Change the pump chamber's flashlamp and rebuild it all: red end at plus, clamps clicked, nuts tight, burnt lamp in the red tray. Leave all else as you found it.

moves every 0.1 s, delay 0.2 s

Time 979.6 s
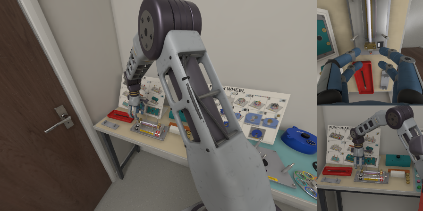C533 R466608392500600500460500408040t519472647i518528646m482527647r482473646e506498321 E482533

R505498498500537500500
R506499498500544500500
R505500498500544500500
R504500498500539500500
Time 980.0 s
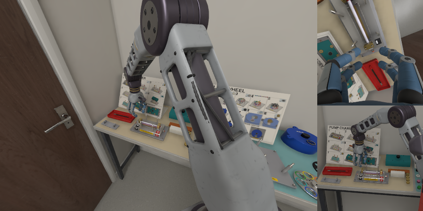C533 R468604391500600500425500434040t519472647i518528646m482527647r482473646e508495319 E482533

R504500498500531501500
R503500498500524501500
R502500499500517500500
R501500499500511500500
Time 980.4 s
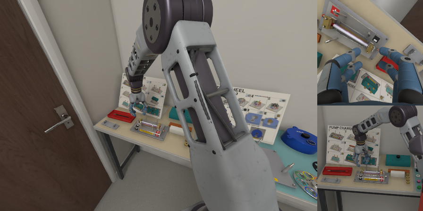C533 R470604391500600500402500482040t519472647i518528646m482527647r482473646e509494318 E482533

R501500500500506500500
R500500500
hold
hold
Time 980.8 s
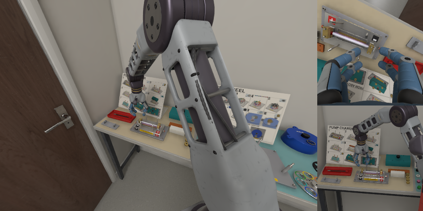C533 R470604390500600500400500497040t519472647i518528646m482527647r482473646e509494318 E482533

Rt500501500
Rt500510502i500496502m500498502r500503502
Rt500531501i500492507m500495506r500507506
Rt500549494i500488509m500491508r500511508
Rt500555483i500486506m500482505r500514506
Rt500539483i500486502m500487503r500513503
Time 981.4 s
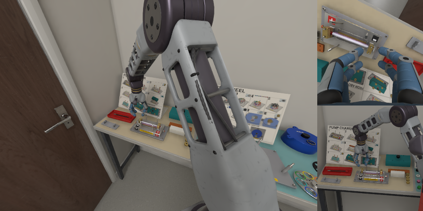C533 R470604390500600500400500497026t519484649i518526649m482526649r482474649e509494318 E482533

Rt500523486i500486499
Rt500512491i500489500m500495500r500504500
Rt498506495i500480496m500494496r500504496
Rt491497498i500475484m500493485r500506485
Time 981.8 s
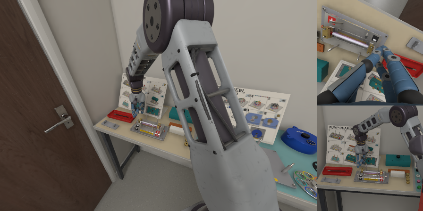C533 R470604390500600500400500497000t519523644i518531658m482513656r482487656e509494318 E482533

Rt485483502i500478465m500497467r500503467
Rt485483500i500484456m500504459r500500459
Rt492485501i500489464m500505467r500497467
Rt496491500i500501481m500503485r500495483
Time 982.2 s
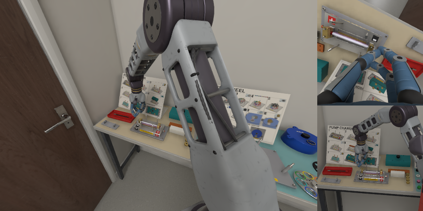C533 R470604390500600500400500497000t514518645i518524653m482506647r482493647e509494318 E482533

Ri500504494m500502497
Rt498498500i500503497m500502497r500497498
R500502500t499500500r500499499
R500510500t500501500
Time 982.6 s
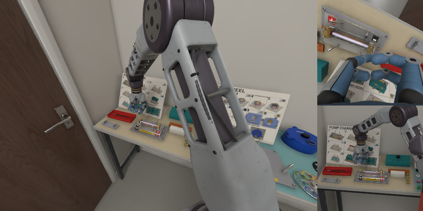C533 R470604390500600500400500497000t501499646i518510610m482510611r482490609e509494318 E482533

R500519500i500500499
R500522500t500500501
R500519500t500501501i500499499
R500514500
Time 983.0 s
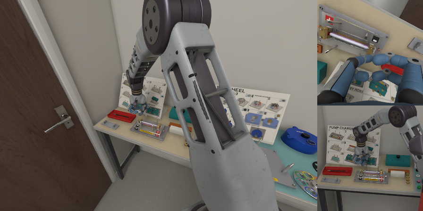C533 R470607390500600500400500497000t500499646i518512609m482511608r482489608e508495319 E482533

R501510500
R501507500
R501508500
R501510500t500498501
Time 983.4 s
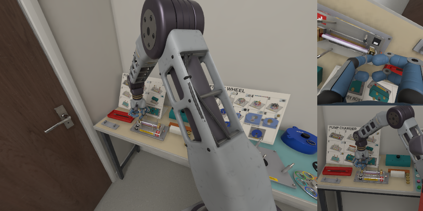C533 R470614390500600500400500497000t500501646i518511608m482511608r482489608e507497322 E482533

R500513499
R500515499t500495502
R500516499t500495503
R499516499
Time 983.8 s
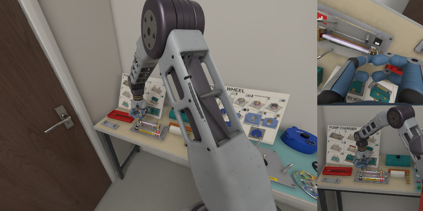C533 R471615390500600501400500497000t500504645i518511608m482511608r482489608e507498322 E482533

R498515499t500494504
hold
Rt500493505
R498513499t500492505
R498503499
R498492498t500490506
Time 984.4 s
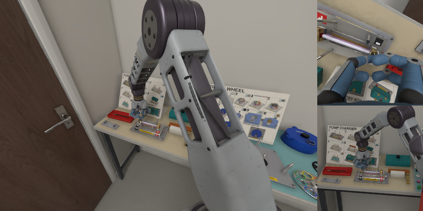C533 R471615391499600501400499497000t501505643i518511608m482511608r482489608e507498322 E482533

R503483497t500490506
R510479496t500497502
R520486493t500504498
R530494488
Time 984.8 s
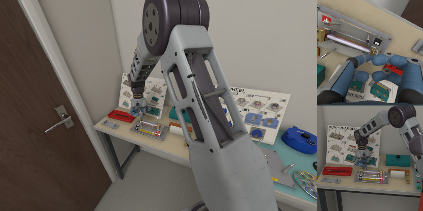C533 R472610389500600500400500497001t500494650i518511608m482511608r482489608e509496320 E482533

R541498484t500504498
R548499481t500502499
R545500482
R536503485
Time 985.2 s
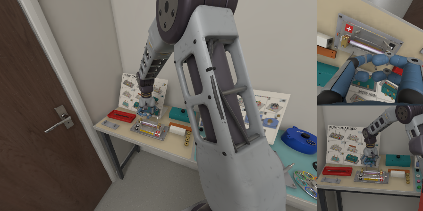C533 R487608384500600500400500497000t500499647i518511608m482511608r482489608e516489314 E482533

R524509490
R514513494
R507514497
R503512500
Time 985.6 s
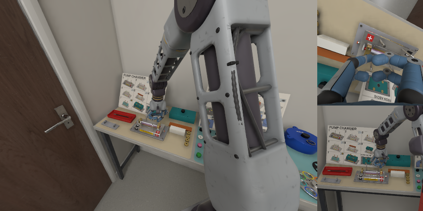C533 R500610378499600501400499497000t500500647i518511608m482511608r482489608e523485310 E482533

R500510500
R500508500
R500509499
R500512500t500498501
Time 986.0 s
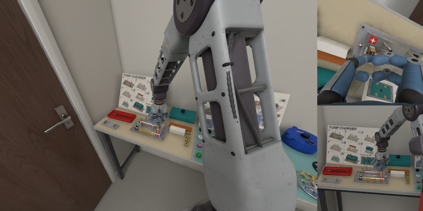C533 R502614378500600500400500497000t500501646i518511608m482511608r482489608e523486312 E482533

R500514500
R499516499t500496503
R498515499t500495503
Rt500493504
